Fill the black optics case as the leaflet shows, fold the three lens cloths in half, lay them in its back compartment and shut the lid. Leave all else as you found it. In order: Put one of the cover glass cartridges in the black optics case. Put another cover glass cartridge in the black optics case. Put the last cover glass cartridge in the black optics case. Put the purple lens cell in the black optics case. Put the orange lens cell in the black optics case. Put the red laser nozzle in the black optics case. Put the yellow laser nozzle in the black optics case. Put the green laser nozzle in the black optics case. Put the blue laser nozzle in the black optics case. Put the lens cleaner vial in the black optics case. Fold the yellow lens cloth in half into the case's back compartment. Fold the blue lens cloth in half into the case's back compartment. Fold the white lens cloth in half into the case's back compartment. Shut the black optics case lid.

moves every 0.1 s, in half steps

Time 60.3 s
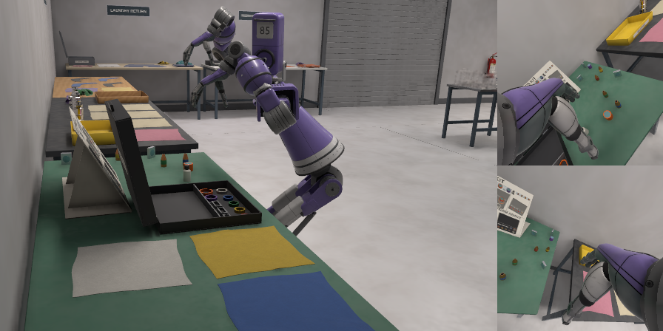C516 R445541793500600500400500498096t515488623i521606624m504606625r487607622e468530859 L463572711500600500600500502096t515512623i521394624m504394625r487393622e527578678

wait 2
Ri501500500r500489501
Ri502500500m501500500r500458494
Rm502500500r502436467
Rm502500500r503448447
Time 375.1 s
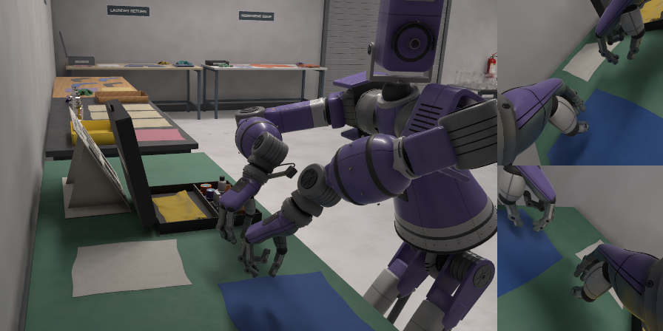C516 R494622520500600500422500438019t515530624i524563625m507564625r490540566e502572610 L509622478500600500599500487019t515471624i524436625m506436625r490459566e587539435

R512502490500506500500t500489500i500511500m500511500 L510502490500494500500t500510500i500490500m500490500
R519504483500508500500t500484500i500516500m500515500 L517504483500490500500t500515500i500485500m500485500
R523504479500510500500t500486500i500514500m500514500 L523506479500488500500t500514500i500486500m500486500
R529506473500514500500 L529508473500484500500
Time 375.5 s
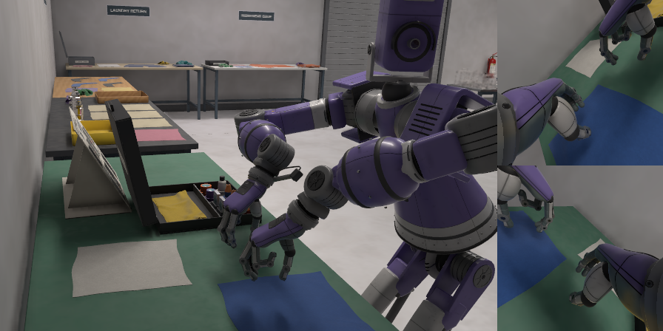C516 R498622516500600500418500442048t515516624i524578625m507578625r490540566e502573606 L512622475500600500600500493046t515484624i524422626m506422625r490459566e591541433

R535508469500516500500 L533508469500482500500
R537508469500516500500 L535508467500480500500
R537508469500518500500 L535506467500480500500
R537508467500518500500e508510436 L535508467500480500500
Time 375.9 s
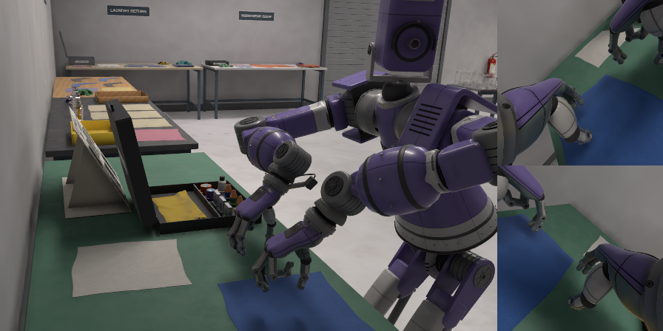C516 R506624510500600499412500453055t515512624i524582625m507582625r490540566e503577594 L519624468500600500600500508055t515488624i524418625m506418625r490459566e601544431

R537508467502516500500 L533508467500482500500
R537508467502516502500 L533508467500482498500
R537508467500516500500 L533508467500480498500
R535510469500516500500 L533512467500482500500
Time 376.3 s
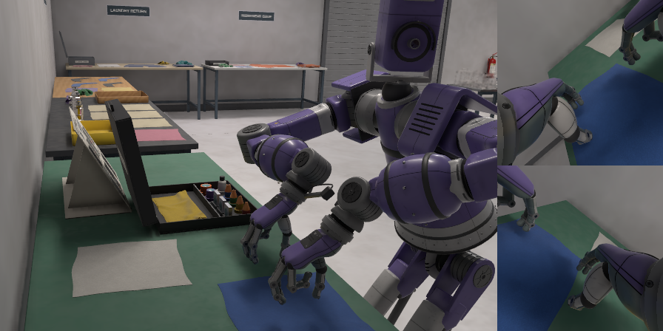C516 R513626503500600500406500465055t515512624i524582625m507582625r490540566e506580581 L527626460500600500598500522055t515488624i524418625m506418625r490459566e610548430

R533514471500514500500 L531516471500486500500
R527526473500508500500 L525524473500492500500
R519534477 L517532477500496500500
R509536486e511512486 L509536486
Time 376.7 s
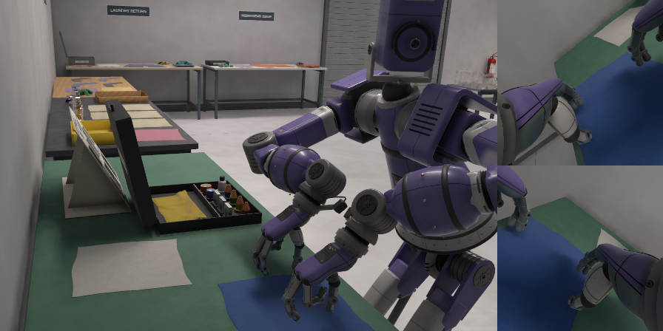C516 R519631497500600500404500471055t515512624i524582625m507582625r490540566e510584572 L532631455500600500596500529055t515488624i524418625m506418625r490459566e617551430

R506534492e506508494 L504534494
R500526498 L502526498
R500518500 L502518500
R500508500 L500508500
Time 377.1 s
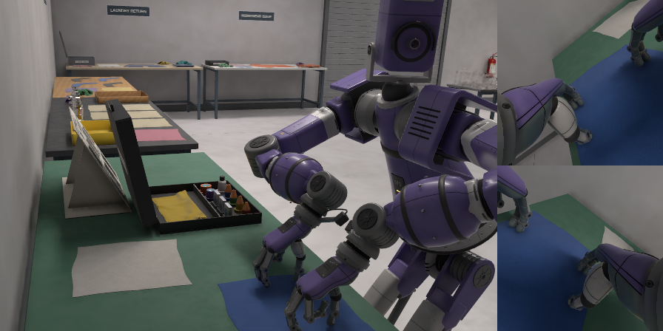C516 R520636496500600500404500471055t515512624i524582625m507582625r490540566e511586572 L533637454500600500596500529055t515488624i524418625m506418625r490459566e615552429

R500504500
hold
L500500500
hold
R500502500 L500502500
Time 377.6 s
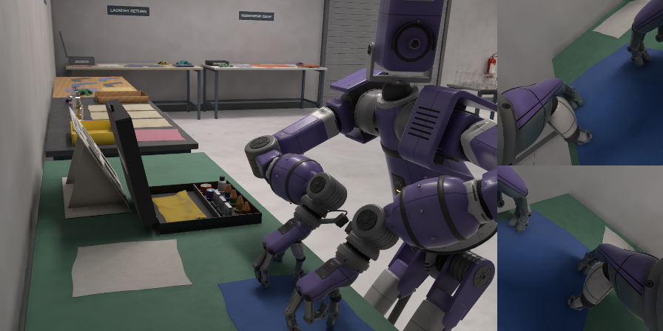C516 R520637496500600500404500471055t515512624i524582625m507582625r490540566e511586572 L533637454500600500596500529055t515488624i524418625m506418625r490459566e615552429

R500504500 L500506500
R500506500 L500506500
R500506500 L502508500
hold
Rm499500501
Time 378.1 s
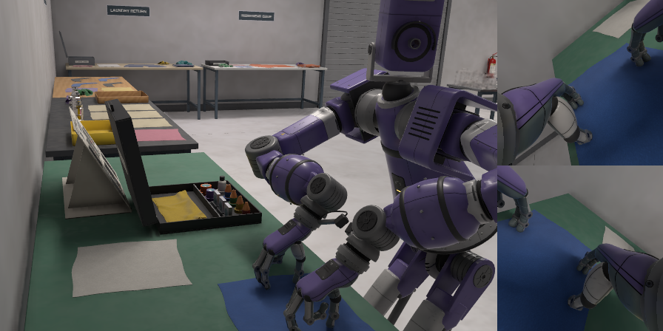C516 R520637496500600500404500471055t515511624i524582625m506582625r490540566e511587572 L532637454499600500596501529055t515488624i524419625m506418625r490459566e615553429

R500506500 L500506500
Lm501500501
hold
Rm500500501 L502506500i500499500
hold
Rt500501501 L502506500500500498500t499500500
Lm500499501
hold
Rt500503500i500497500m500497500 Lt499497500i500503500m500502500
R500506502t500504499i500495500m500495500 L502506500500500500500t500495500i500505500m500505500
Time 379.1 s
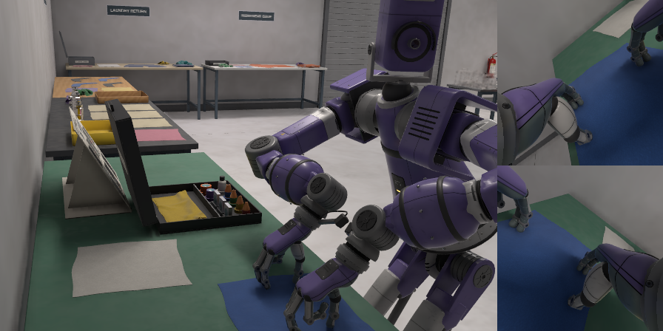C516 R520637496500600500404500471055t515512625i524581625m506582625r490540566e511586572 L532637454499600499596501529055t515488624i524418625m506419625r490459566e614553429

hold
Rt500505500i500495500m500495500 Lt500495500i500505500m500505500
Rt500504500i500495500m499500500 Li500505500m500505500
Rt500504500 Lt500495500i500505500
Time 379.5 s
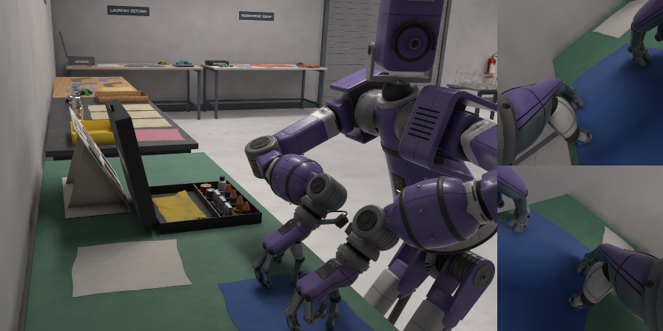C516 R520637496500600499404499471048t515515624i524575625m507581625r490540566e511586572 L532637454499600499596501529050t515488624i524425625m506420625r490459566e615553429

Rt500504500i500496500 Lt500499500i500505500m500505500
Rt500505500i500496500 Li500505500m500501500
Ri500496500 Li500505500
Rt500505500i500496500 Li500505500
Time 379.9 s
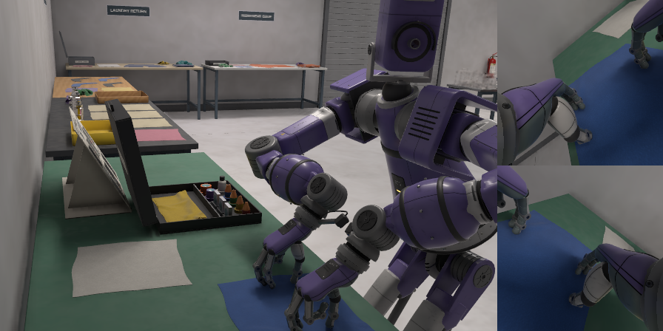C516 R520637496500600500404500471045t515517625i524570625m506582625r490540566e511587572 L532637454499600499596501529047t515487624i524430626m506421626r490459566e615553429

Rt500505500i500496500m500499500 Li500505500
Rt500506500i500496500 Li500506500
Ri500496500 Li500507500
Rt500502499i500496500m500499500 Lt500495500i499504499m500502500
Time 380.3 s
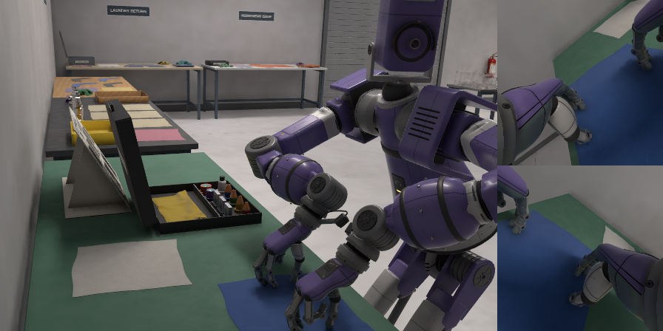C516 R520637496500600500404500471042t515517625i524565625m506583625r490540566e511586572 L532637454499600499596502529045t515487624i524432626m506422626r490459566e615553429

R498504502i500496500 Lt500490499i499506498m500505499r500500498
Ri500496500 L504508502t500490499i499506498m500505499r500500497
R500504500i500495500 Li499507498m500504499
R500506500i500495500 Lt501492499m500503499r500500497
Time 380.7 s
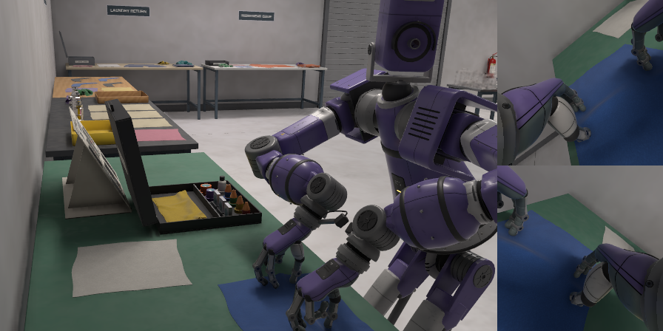C516 R520637496500600500404500471038t515519624i524562626m506582625r490540566e511587572 L533637454499600500596501529036t514483624i523436625m506427625r490459563e615553429

Rt500499500i499494500m500501500 Lm500502500r500500497
Rt500501500i499498499m500499500 Li500502500
Rt500506500i499496499m500497500r500500499 Lm500501500r500499497
Rt501508499i499495498m500495499r500500497 L498504498t501493499i500502500
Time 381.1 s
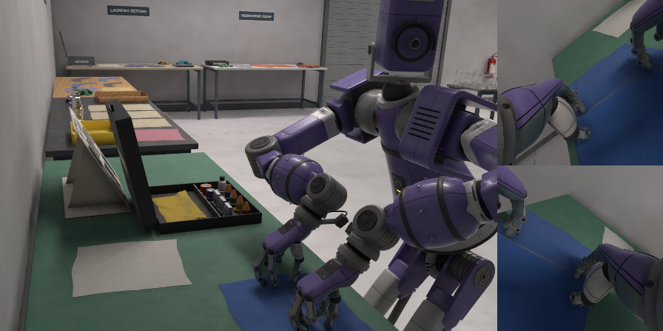C516 R520637496500600499404499471036t515520624i524561626m506581625r490540566e511587572 L533637454500600500596500529032t514482624i523440624m506428625r490459560e615553429

Lt501492499m500502500r500499498
Rt500505499i499493498m500497499r500500497 Lr500499498
Rt500503500m500498500r500500497 Li500501500
Lt501494500i500502500m500502500
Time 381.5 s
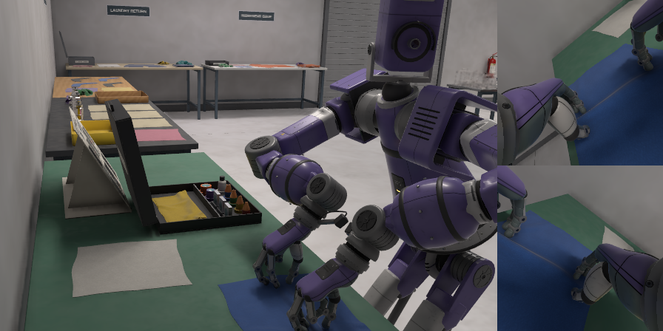C516 R519637496500600499404499471025t515527623i524558625m506577624r490540562e511587572 L533637454500600500596500529027t515478623i523441624m506430624r490458557e614553429

Rt500499501i500501500m500497501r500500504
Rt499501501m500497501 Lt501494500m500502500
Rm500496501 L500504498t501492499i500503500m500503500
Rt500502500m500495500 Lt501487498i500505499m500505499
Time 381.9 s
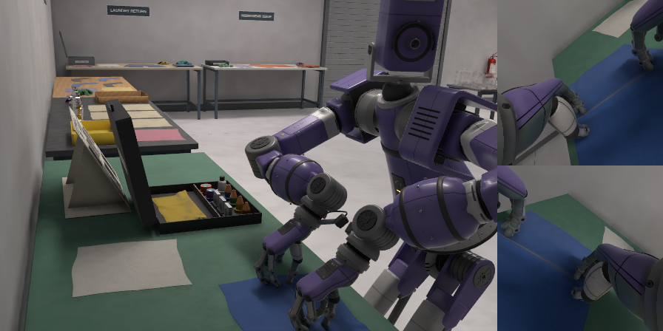C516 R520637496500600499404499471023t515529624i524558625m506575625r490540566e511587572 L533637454500600500596500529024t515477624i523443624m506432624r490458557e614553429

Rt500503500 Lt501486497i500505499m500505499
Rt500504500m500500499 Lt501486497i499505499m500505499r500499499
Lt501490497i499504499m500504499
R502504502t500504500 Lt500494499i499504499m500504499
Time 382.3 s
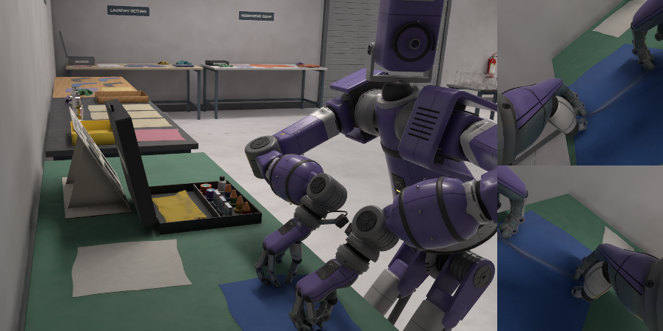C516 R520637496500600500404500471021t515531624i524559625m506575625r490540566e511587572 L532638454499600499596501529005t516463621i522449623m506438623r490457556e614553429

Rt500504500 Li500504499
Rt499504500m500501501 L500504498t500496499m500503500
Rt499505500 Lt500495499i499505499
L502506500t500494499i499505499m500503500
Rt500506499 Li499506499
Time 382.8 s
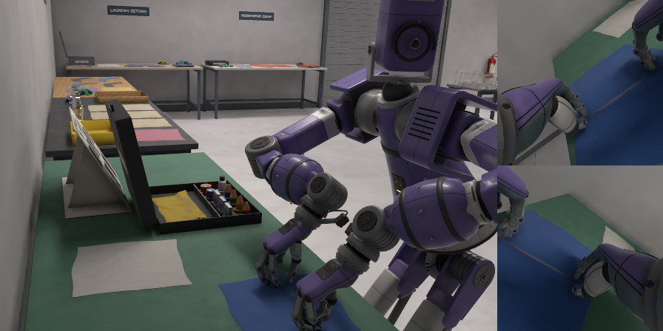C516 R520637496500600500404500471019t515533625i524559625m506576625r490540566e511587572 L532637454499600499596501529002t516463622i523450624m506442623r490457556e614553429

Rt500503499m500499500 L502506500t501493498i499506499m500502500
Rt500508497i499497499m500496499r500500499 Lt501492497i499507498m500502499
Rt501513496i499495499m500494499r500500497 L500506500t501491497i498507498m500503500
Rt501515495i499493498m500492498 Lt501490497
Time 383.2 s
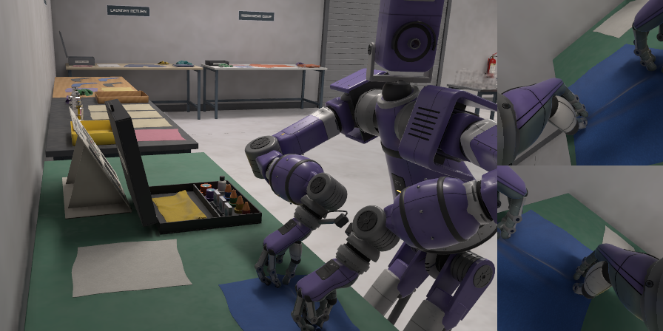C516 R520637496500600500404500471011t516540623i523556625m506574625r490540565e511587572 L532637454499600499596501529001t516464623i523451625m506445622r490457556e615553429

Rr500500497 L502504502
R502504500r500500497 L502504500500500500500t501488497i499507498m500502500
Rt501505499 Li499508497
Ri499496499m500499500r500500497
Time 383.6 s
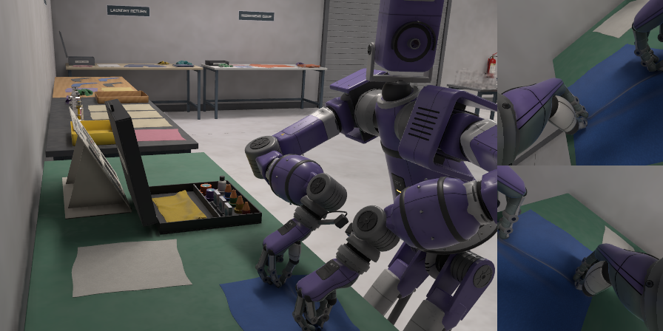C516 R520637496500600500404500471000t516546621i523555624m506568623r490540561e511587572 L532637454499600499596501529000t515464624i524452625m506447623r490457556e615553429

Rt499494503i500498501m500498502r500500505 Lt501487496m499502499
Rt499496503 Li497508497
Ri501497500m500498501 Lt501487496m500503499
Rt500502501i500495500m500495500
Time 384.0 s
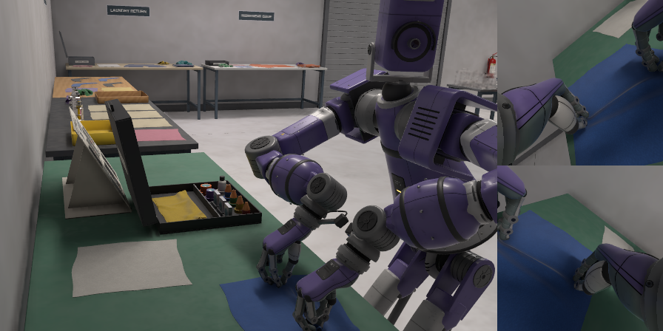C516 R520637496500600500404500471003t515542624i523553625m506566625r490540566e511587572 L532637454499600499596501529000t515464624i524452625m506447623r490457556e615553429

R500500498500500500500t500504500i500495500
R500498498i500495499m500495500
R500494496500500502500t500504499i500495498m500495500 Lt501486496
Rm500495500
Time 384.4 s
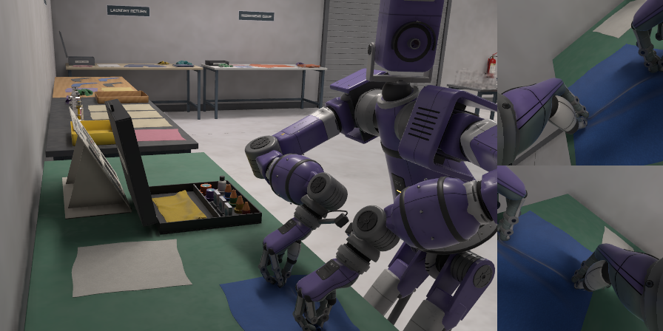C516 R520637496499600500404499471000t514543625i525550626m506560625r490540566e511586572 L533637454499600499596501529000t515464624i525452625m506447623r490457556e615553429

R500498498t501504499m500495500
Rm500495500
Rt501503500m500495500 Lm499503499
Rt501498500i499503500m500499500
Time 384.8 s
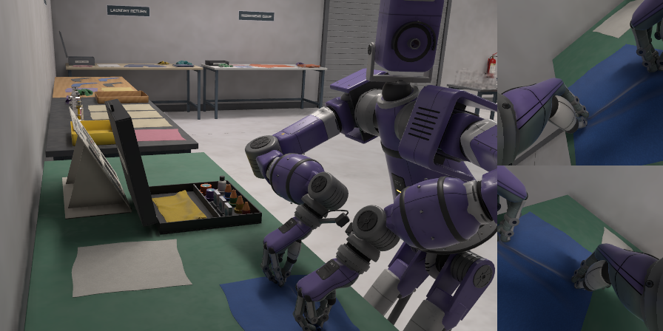C516 R520636495499600500404499471000t514544625i525550625m506555626r490540566e511586571 L533637454499600499596501529000t515463624i525452625m506447623r490457556e615553429

R500500500t501490500i499511501m500505500
R498498500500500502500t501485499i500514501m500511500
Rt500481499i500517500m500516499
Rt500480500i499518500m500518500
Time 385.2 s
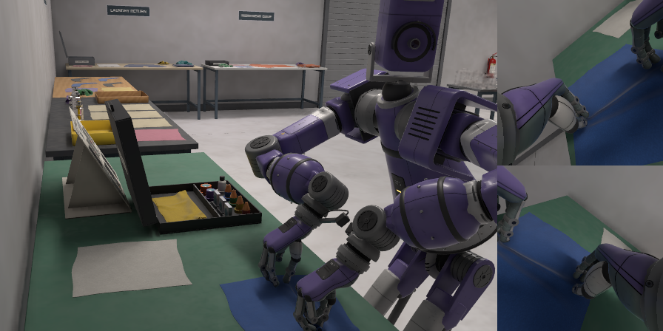C516 R519636496498600500404498471018t515531625i525563626m506564625r490540566e511586571 L533637454499600499596501529000t515463624i525452625m506448624r490457556e615553429

Rt500484500i499516500m500515500
Ri499511500
hold
hold
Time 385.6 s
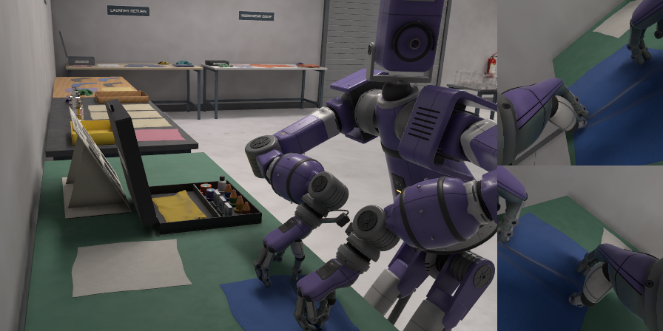C516 R519636496498600500404498471049t515515625i523579626m506579625r490540566e511586571 L533637454499600499596501529000t515463624i525452625m506448624r490457556e615553429

hold
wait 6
R498502500
R498508500
R498512500
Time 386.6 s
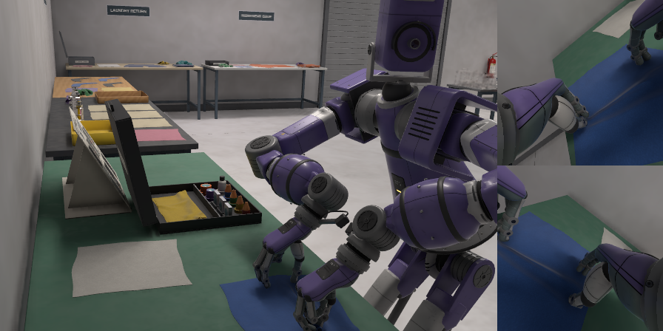C516 R519637496498600500404498471050t515515625i523580626m506579625r490540566e511586571 L533637454499600499596501529000t515463624i525452625m506448624r490457556e615553429

R500512500
R500512500
hold
R498508500
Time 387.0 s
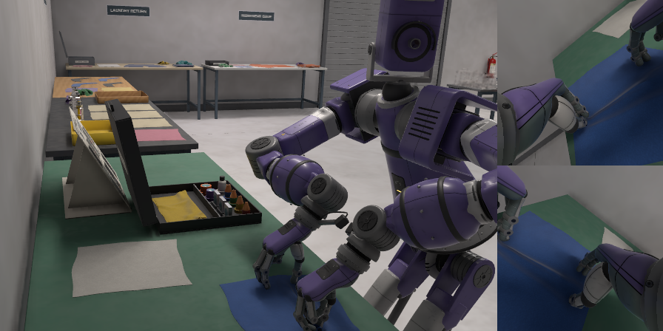C516 R519637495499600499404498471050t514515624i523580626m506579625r490540566e512587571 L533637454499600499596501529000t515463624i525452625m506448624r490457556e615553429

Rt501499500
R500506500
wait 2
R500506500500500500500
hold
Rt502500501
hold
Rt501505500i500494500m500494500
Rt501511500i500489500m500489500
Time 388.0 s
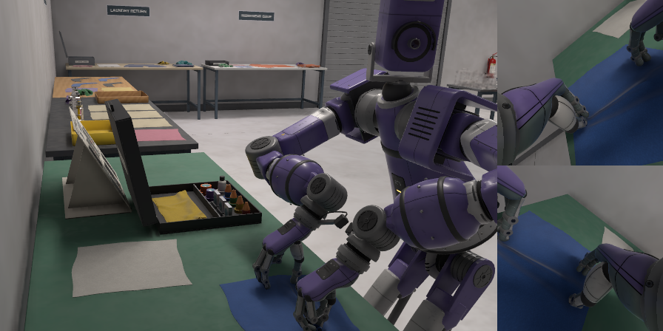C516 R519637496499600500404499471049t515515625i523579626m506578625r490540566e512587572 L533637454499600499596501529000t515463624i525452625m506448624r490457556e615553429

Rt500512500i500487500m500488500
R498506500t501501500i500487500m500487500
Rt501511498i500495499m500496499r500500499
R496506500t502522495i499492497m500493497r500500497
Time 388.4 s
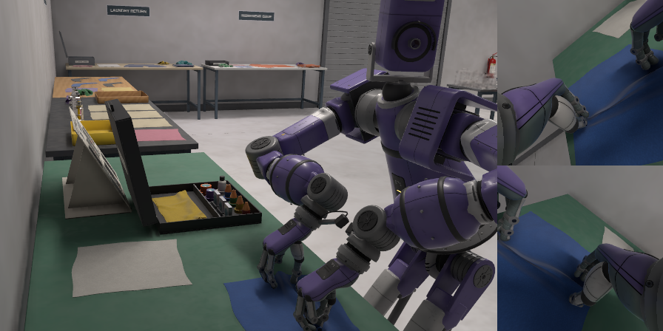C516 R520637496499600500404499471033t514516625i523564626m506564625r490540566e512587572 L533637454499600499596501529000t515463624i525452625m506448624r490457556e615553429

Rt503530493i499491497m499492496
Rr500500497
Rt501513496i499493498m500494498r500500497
R500502500t498488505i501504502m501504503r500500503
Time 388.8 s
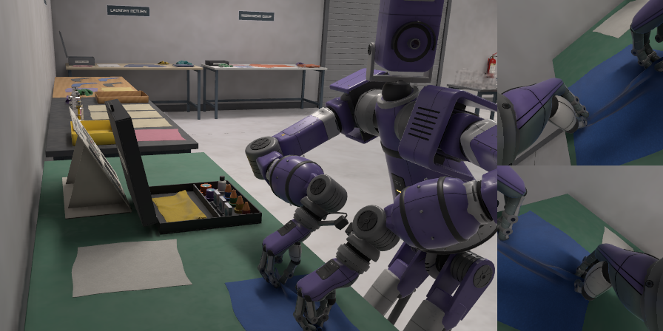C516 R519638496499600500404499471000t517543619i523557623m506557622r490540562e512587572 L533637454499600499596501529000t515463624i525452625m506448624r490457556e615553429

R500504500t499489504i501504501
Rt500500501i500499500m500499501r500500502
R500506500t501512497i499494499m499493498r500500497
Rt501509497i499495499m499495498r500500497
